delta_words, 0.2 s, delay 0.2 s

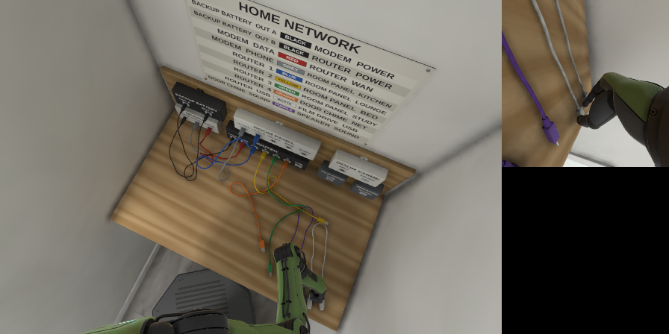R 198 1245 -71, -7 71 -70, 99 1 -10, 11, tips 15 28 125, 15 65 126, 6 44 75, -10 40 66. Base. Camera 2063, -1 95 31, 100 1 0

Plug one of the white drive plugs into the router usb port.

R left 1 down 6 near 2 tipaway 0 close 2t500502500i500497500m500500500r500501499
